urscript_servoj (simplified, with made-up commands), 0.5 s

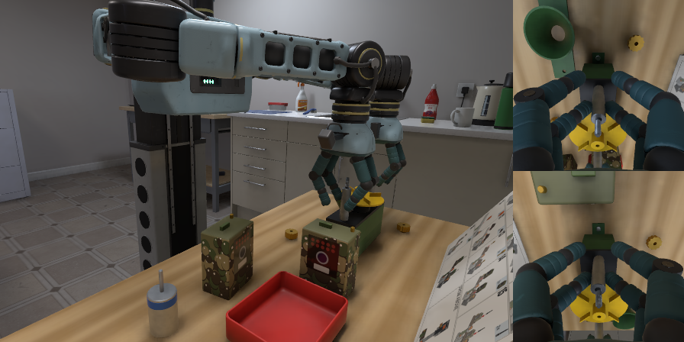R joints 81 27 -87 88 82 -88 -119, 502 -86 122, 0 0 -100, -100 1 0, 25, tips 19 -21 131, 19 21 131, -19 14 130, -19 -14 130. L joints 77 28 -82 88 78 -91 -121, 503 91 123, 0 0 -100, 100 0 0, 25, tips 18 21 131, 19 -21 131, -19 -14 130, -19 14 130. Torso joints 668. Base. Camera 693 -576 298, -60 76 -25, 78 62 2
right: servoj([1.4167, 0.4748, -1.5261, 1.5288, 1.4333, -1.5372, -2.0829])
right: rq_move(197)
right: set_thumb([0.019, -0.021, 0.131])
right: set_index([0.019, 0.021, 0.131])
right: set_middle([-0.019, 0.014, 0.130])
right: set_ring([-0.019, -0.014, 0.130])
left: servoj([1.3416, 0.4837, -1.4261, 1.5351, 1.3641, -1.5966, -2.1128])
left: rq_move(197)
left: set_thumb([0.018, 0.021, 0.131])
left: set_index([0.019, -0.021, 0.131])
left: set_middle([-0.019, -0.014, 0.130])
left: set_ring([-0.019, 0.014, 0.130])
set_torso([0.668])
set_base([0.000, 0.000, 0.0000])

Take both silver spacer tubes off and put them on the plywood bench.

right: servoj([1.4525, 0.4804, -1.4979, 1.5421, 1.4638, -1.5837, -2.0790])
right: set_middle([-0.019, 0.007, 0.127])
right: set_ring([-0.019, -0.008, 0.127])
left: servoj([1.3779, 0.4862, -1.3989, 1.5470, 1.3952, -1.6434, -2.1070])
left: rq_move(195)
left: set_thumb([0.018, 0.021, 0.132])
left: set_middle([-0.019, -0.007, 0.127])
left: set_ring([-0.019, 0.008, 0.127])
